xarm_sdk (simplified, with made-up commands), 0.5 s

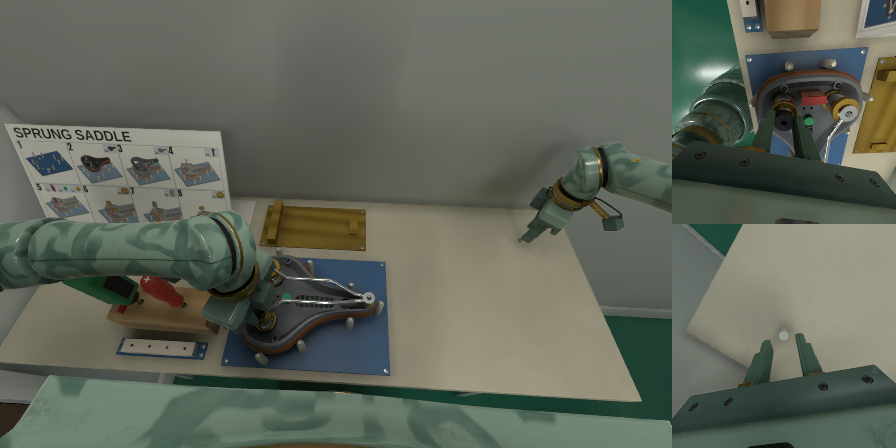R 518 -429 37, 0 2 -100, -82 58 1, 33. L 269 148 124, -1 0 -100, 96 -28 -1, 25. Base. Camera 123 4 615, 56 4 -83, 6 -100 0
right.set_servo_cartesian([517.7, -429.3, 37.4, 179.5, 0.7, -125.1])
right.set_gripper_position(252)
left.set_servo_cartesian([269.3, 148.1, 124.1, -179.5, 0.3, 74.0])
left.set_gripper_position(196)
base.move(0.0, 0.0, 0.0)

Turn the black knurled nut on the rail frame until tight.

right.set_servo_cartesian([517.3, -429.5, 37.6, 179.5, 0.7, -125.1])
left.set_servo_cartesian([268.9, 147.8, 124.7, -179.9, 0.7, 10.0])
left.set_gripper_position(120)
